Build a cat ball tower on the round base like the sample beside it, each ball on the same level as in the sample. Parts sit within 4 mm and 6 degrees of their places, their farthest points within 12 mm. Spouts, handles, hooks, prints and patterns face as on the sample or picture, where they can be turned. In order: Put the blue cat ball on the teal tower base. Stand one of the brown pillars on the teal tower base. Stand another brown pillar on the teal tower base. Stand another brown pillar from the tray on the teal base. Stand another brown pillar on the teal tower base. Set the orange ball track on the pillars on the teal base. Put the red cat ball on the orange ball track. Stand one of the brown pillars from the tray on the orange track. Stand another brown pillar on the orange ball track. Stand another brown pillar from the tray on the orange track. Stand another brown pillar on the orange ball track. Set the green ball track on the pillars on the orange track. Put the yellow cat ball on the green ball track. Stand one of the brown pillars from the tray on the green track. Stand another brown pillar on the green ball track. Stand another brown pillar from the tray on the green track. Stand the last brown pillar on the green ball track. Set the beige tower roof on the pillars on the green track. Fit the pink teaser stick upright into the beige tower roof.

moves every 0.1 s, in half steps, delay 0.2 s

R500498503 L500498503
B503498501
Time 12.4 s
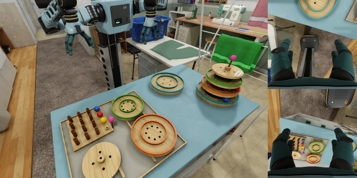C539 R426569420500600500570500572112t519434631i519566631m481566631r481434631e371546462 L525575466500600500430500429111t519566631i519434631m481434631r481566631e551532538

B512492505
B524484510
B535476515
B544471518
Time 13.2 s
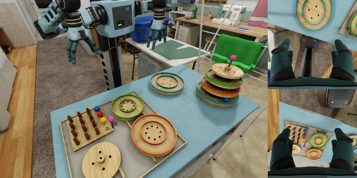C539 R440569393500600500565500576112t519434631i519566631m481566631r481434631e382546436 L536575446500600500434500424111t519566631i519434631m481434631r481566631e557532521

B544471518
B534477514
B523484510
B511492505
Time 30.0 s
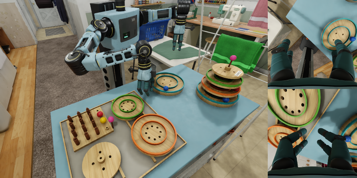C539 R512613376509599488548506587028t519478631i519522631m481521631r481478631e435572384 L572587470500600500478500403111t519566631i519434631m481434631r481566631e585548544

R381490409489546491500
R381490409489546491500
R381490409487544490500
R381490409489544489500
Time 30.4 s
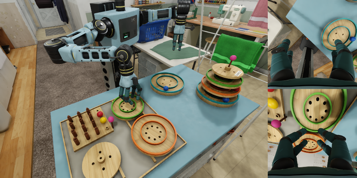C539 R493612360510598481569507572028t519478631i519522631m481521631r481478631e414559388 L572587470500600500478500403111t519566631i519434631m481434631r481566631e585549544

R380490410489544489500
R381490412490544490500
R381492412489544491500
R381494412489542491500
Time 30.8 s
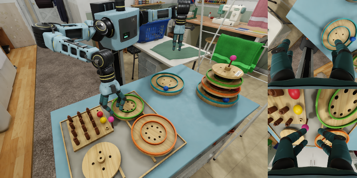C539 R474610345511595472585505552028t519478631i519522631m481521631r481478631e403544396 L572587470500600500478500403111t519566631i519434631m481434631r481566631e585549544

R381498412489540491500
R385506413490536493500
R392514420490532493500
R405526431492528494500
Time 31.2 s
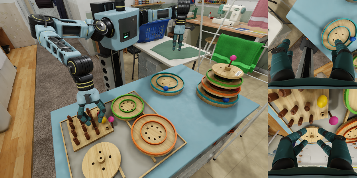C539 R455610330509593465595503530028t519478631i519522631m481521631r481478631e399537402 L572587470500600500478500403111t519566631i519434631m481434631r481566631e585549544

R423536444493522496500
R444546459496516499500
R466552477
R482548490
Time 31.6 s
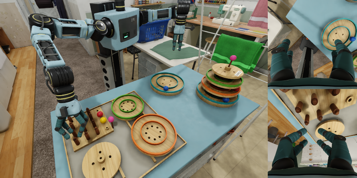C539 R439614318506592460599500516028t519478631i519522631m481521631r481478631e398538402 L572587470500600500478500403111t519566631i519434631m481434631r481566631e585549544

R494538497
R499524501
hold
hold
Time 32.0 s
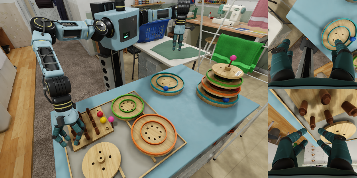C539 R436622315505591460599500513028t519478631i519522631m481521631r481478631e400541400 L572587470500600500478500403111t519566631i519434631m481434631r481566631e585549544

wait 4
R501496504
hold
hold
hold
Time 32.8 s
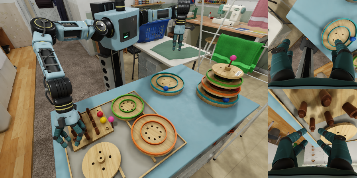C539 R436623315505591460599500513028t519478631i519522631m481521631r481478631e400541399 L572587470500600500478500403111t519566631i519434631m481434631r481566631e585549544

R500498503
hold
hold
R499500504
hold
hold
R499498504
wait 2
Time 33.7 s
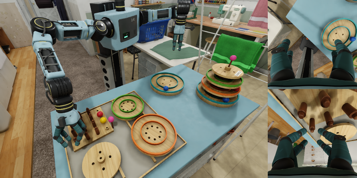C539 R436623316505591460599500513028t519478631i519522631m481521631r481478631e400541400 L572587470500600500478500403111t519566631i519434631m481434631r481566631e585549544

hold
Rt500511500i500489500m500490500r500511500
Rt500509497i500486496m500487496r500514496
R500500503t500504500i500496500m500496500r500505500
Rt500504500i500496500m500496500r500504500
Rt500509497i500488495m500488496r500513495
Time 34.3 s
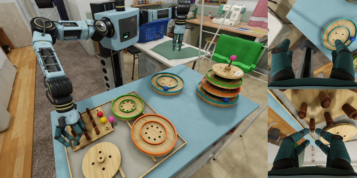C539 R436623316505591460599500513011t519486630i519513630m481513630r481487630e400541400 L572587470500600500478500403111t519566631i519434631m481434631r481566631e585549544

Rt500522489i500469482m500470483r500531482
Rt500501499i500498499m500499499r500502499
Rt500503499i500494498m500499499r500502499
R500490503i500493497m500497499r500503499
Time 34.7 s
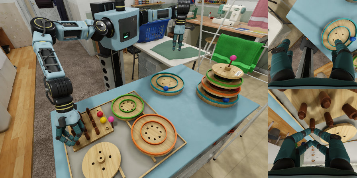C539 R436623316505591460599500513003t519490629i519510629m481506628r481495628e400541400 L572587470500600500478500403111t519566631i519434631m481434631r481566631e585549544

R500476503t500506498i500491496m500494498r500505498
R501454504i500490496m500493498r500506498
R504430507499496499500t500507498i500489496m500492497r500508497
R512406516500490500500t500508497i500487495m500491496r500509496
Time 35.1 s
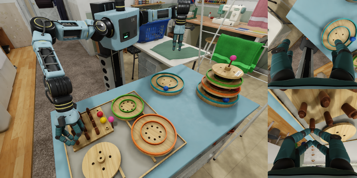C539 R436622316505591460599500513005t519489630i519510630m481507628r481494628e400541400 L572587470500600500478500403111t519566631i519434631m481434631r481566631e585549544

R528390529500482500500t500509497i500486494m500490495r500510495
R549390547500474500500t500510496i500484493m500488495r500512494
R568404565500468500500t500511496i500483492m500487494r500513494
R585428582500464500500t500512495i500481491m500486493r500514493
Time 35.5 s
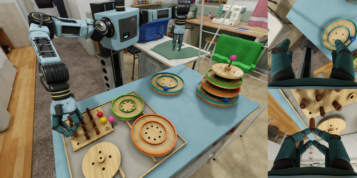C539 R439607318507591460598500519004t519490630i519510630m481506628r481495628e398536404 L572587470500600500478500403111t519566631i519434631m481434631r481566631e585549544

R596452594500462500500t500511496i500483492m500488494r500512494
R604474599501462499500t500509496i500486493m500490495r500510495
R607492602501460499500t499507497i500488494m500493496r500508496
R609504604501458499500t499506498i500490496m500495498r500506498
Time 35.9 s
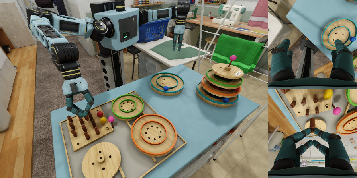C539 R453596331515591461593501537004t519490630i519510630m481506629r481495629e395532409 L572587470500600500478500403111t519566631i519434631m481434631r481566631e585549544

R609512604501456499500t500505498i500491496m500496498r500505498
R609514606501456499500r500504498
R609516606501456499500t500504498i500492497m500497498r500503498
R607516605501454499500i500493498m500497499e520542458
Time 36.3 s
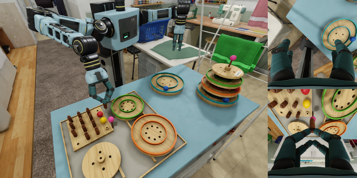C539 R470596347523591466582501557005t519490630i519510630m481507629r481494629e395531409 L572587470500600500478500403111t519566631i519434631m481434631r481566631e585549544

R609516606501454499500t500504499r500503499e531550448
R610516605501454499500t500506498i500491496m500495498r500505498e539562440
R607516605500454500500i500489495m500494497r500506497
R606516604501454499500m500494498r500506498
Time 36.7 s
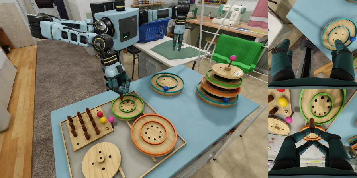C539 R488599364531591473565500576005t519489630i519510631m481507629r481494629e398537403 L572587470500600500478500403111t519566631i519434631m481434631r481566631e585548544

R604516605501454499500i500491496m500496498r500504498
R606516604500456497500t500505498i500492497m500496499r500504499
R604516605500458497500i500493497m500497499r500503499
R604514605499458499500t500504499m500498499
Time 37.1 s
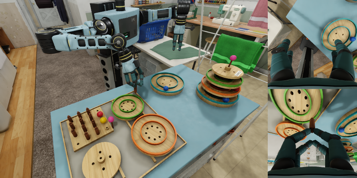C539 R505602381536592482543500590005t519489630i519510630m481507629r481494629e407549393 L572587470500600500478500403111t519566631i519434631m481434631r481566631e585548544

R604514605500460500500i500494498m500498499r500502499
R604514605500460500500t500503499m500499499e637590484
R604516605500462500500i500495498m500499500r500501500
R602518602500464497500t500502499i500496498m500500501r500499500
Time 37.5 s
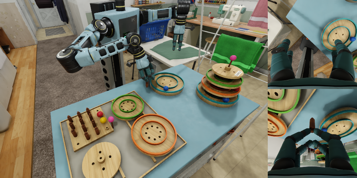C539 R522605398539592491522500598005t519489631i519510631m481507629r481494629e426569385 L572587470500600500478500403111t519566631i519434631m481434631r481566631e585548544

R595520598500468497500
R583522586500472497500i500497499m500501500r500499500
R574524576500476500500
R560526562500482500500m500500499
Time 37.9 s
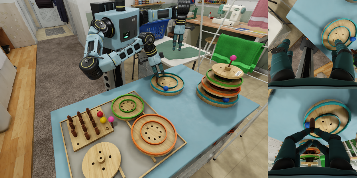C539 R539608414540591499502500600006t519489631i519511631m481508630r481493630e448580385 L573587470500600500478500403111t519566631i519434631m481434631r481566631e585548544

R547528549t500503499i500495498m500498499r500502499
R531528532t500504499i500493497m500497499r500503499
R515526519i500492497m500496499r500504499
R506520509
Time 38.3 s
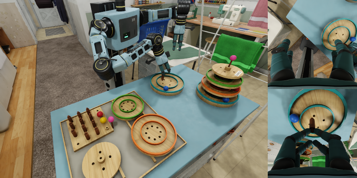C539 R549612424540592503492500600006t519489631i519511631m481508629r481493629e461584389 L573587470500600500478500403111t519566631i519434631m481434631r481566631e585548544

Ri499493497
Rt500503499i499495498m500499499r500501499
Rt500502499i499496499m500501500r500499500
Ri499497499
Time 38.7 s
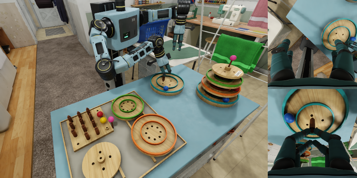C539 R551616426540592503492500600005t519489631i519510631m481507630r481494630e463586391 L573587470500600500478500403111t519566631i519434631m481434631r481566631e585548544

Ri499498499m500501500r500499500
Ri499497499
Ri499495498m500499500r500501500
R497500500t500503499i499493497m500497499r500503499
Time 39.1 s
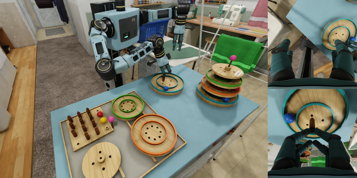C539 R551616426540591503492500600006t519489631i519511631m481509630r481493630e463586391 L573587470500600500478500403111t519566631i519434631m481434631r481566631e585549544

Rt500504499i499492497m500496499r500504499
Rm500497499r500503499
Ri499494498m500498499r500502499
Rt500503499i499495499m500499500r500501500
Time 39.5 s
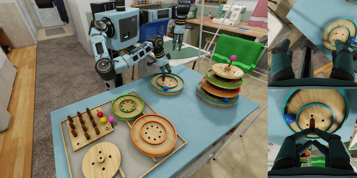C539 R550616426540591503492500600005t519489631i519510630m481508629r481494629e463586391 L573587470500600500478500403111t519566631i519434631m481434631r481566631e585549544

Rt500502499i499497499m500501500r500499500
Ri499497499
R497500500t500501500i499498499m500502501r500498501
R497508500i499498499
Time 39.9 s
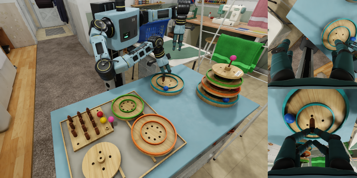C539 R550616426540591503492500600006t519489631i519511631m481508630r481493630e463586391 L573587470500600500478500403111t519566631i519434631m481434631r481566631e585549544

R496516499i499497499
R497520500i499498499
R497520500i499498499
R500522500i499498499r500499500
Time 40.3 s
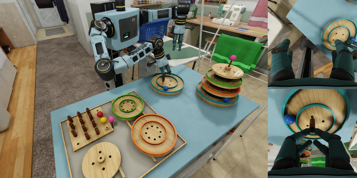C539 R550617425540591503492500600007t519488631i519511631m481510631r481492631e462587391 L573587470500600500478500403111t519566631i519434631m481434631r481566631e585549544

R501522501m500501500
R504524501
R503526503i499499500
R504528501i499499500
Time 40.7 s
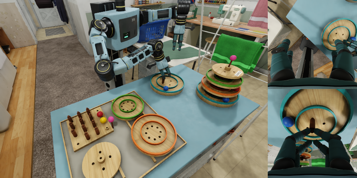C539 R551621425540591503492500600006t519489631i519511631m481510631r481491631e461588391 L573587470500600500478500403111t519566631i519434631m481434631r481566631e585548544

R503526500i499499500
R503524500i499498500m500499500r500501500
R500522500t500502499i500496499m500498499r500502499
Rt500504498i500494498m500495498r500504498
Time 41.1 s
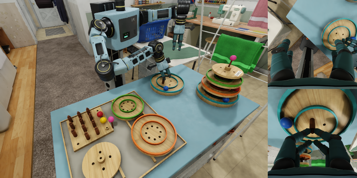C539 R551623426540591503492500600006t518489631i519512630m481511631r481491631e462588392 L572587471500600500478500403111t519566631i519434631m481434631r481566631e585548544

R500518500i500493498m500494498r500505498
R496506499t501505499i500492498m500495498r500505498
R493494498
R492492500
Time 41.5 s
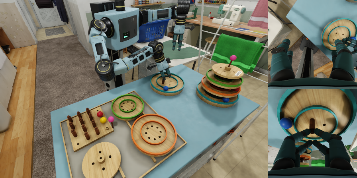C539 R551623426540592503492500600006t518489630i519511630m481507629r481493629e462589392 L572587471500600500478500403111t519566631i519434631m481434631r481566631e585549544

hold
hold
hold
Rt500504498i500493497m500498499r500502499
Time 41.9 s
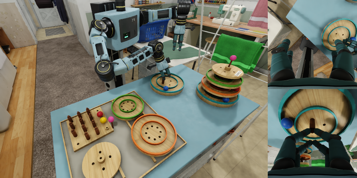C539 R551622425540592503492500600006t519489631i519511631m481507629r481494629e461588391 L573587470500600500478500403111t519566631i519434631m481434631r481566631e585549544

Rt500503499i500495498m500500499r500501500
Rt500502499i500498499m500500499r500501500
R499494501t500500501i500499500m500499500r500501500
R497484500t500498500i500502500m500501500r500498500
R497466500t500496500i500504500m500504501r500496500
R489452491500502500500t500493500i500507500m500508501r500491501
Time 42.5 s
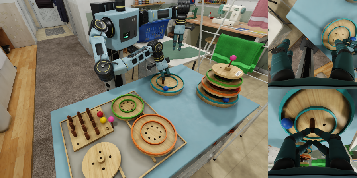C539 R550622425540591503492500600007t519489631i519511631m481508629r481494630e461588391 L573587470500600500478500403111t519566631i519434631m481434631r481566631e585548544

R475446477500504500500t500494500m500508501r500491501
R453450454500512500500m500507501r500492501
R432458432500520500500
R414468417500528500500
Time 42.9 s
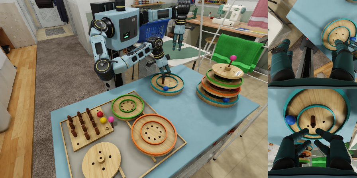C539 R549616424540591503493500600018t519483631i519517631m481514630r481487630e461586390 L573587470500600500478500403111t519566631i519434631m481434631r481566631e585548544

R404476406500534500500r500498500
R400482402500538500500m500501500
R398488401500540500500
R397492399500542500500
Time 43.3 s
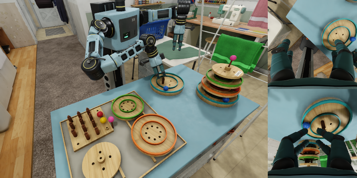C539 R537610412541591497506500600021t519481631i519519631m481518631r481482631e446581386 L573587470500600500478500403111t519566631i519434631m481434631r481566631e585549544

R397494399499544501500
R396494401499546501500
R397494402500548503500
R397494402501548501500
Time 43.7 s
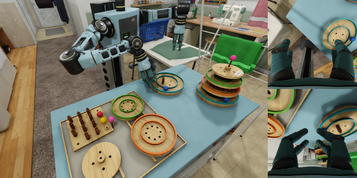C539 R521608395540591488529500596021t519481631i519519631m481518631r481482631e425570386 L572587470500600500478500403111t519566631i519434631m481434631r481566631e585549544

R397494402500548500500
R397494402499548501500
R397494402499548501500
R398494404499548501500
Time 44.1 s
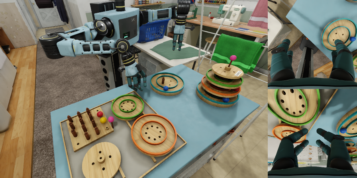C539 R504607378535591479553499585021t519481631i519519631m481518631r481481631e408552391 L572587470500600500478500403111t519566631i519434631m481434631r481566631e585549544

R397494402500548500500e468448542
R395494404500548500500
R394494402500546500500
R394496405499546501500
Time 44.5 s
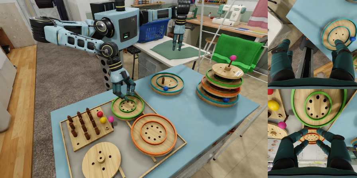C539 R488607362528591470574499567021t519481631i519519631m481518631r481481631e401538400 L572587470500600500478500403111t519566631i519434631m481434631r481566631e585549544

R395498404499544501500
R397502405499544501500
R398510406499542501500
R402520411499538501500
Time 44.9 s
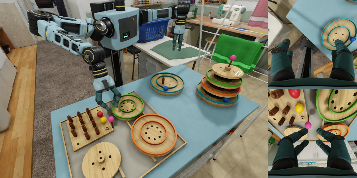C539 R470606345520591464589499546021t519481631i519519631m481518631r481481631e398533404 L572587470500600500478500403111t519566631i519434631m481434631r481566631e585548544

R411532419499534501500
R425544434499528501500
R443554450499522501500
R462560467500514503500
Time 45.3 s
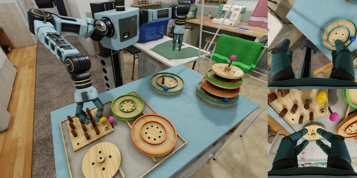C539 R454609330511591461597499525021t519481631i519519631m481518631r481481631e398534404 L572587470500600500478500403111t519566631i519434631m481434631r481566631e585548544

R479558481
R492550494
R497536500
R500522503
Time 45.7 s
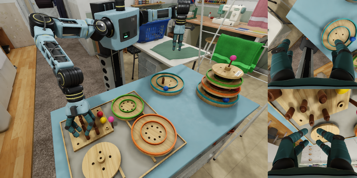C539 R446618322506591460599500515021t519481631i519519631m481518631r481481631e400538401 L572587470500600500478500403111t519566631i519434631m481434631r481566631e585548544

hold
hold
R500500503
hold
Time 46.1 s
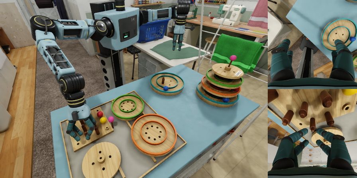C539 R446623322506591460599500515021t519481631i519519631m481518631r481481631e401539399 L572587470500600500478500403111t519566631i519434631m481434631r481566631e585548544

hold
hold
hold
R501498504
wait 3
Rt500505500i500495500m500496500r500504500
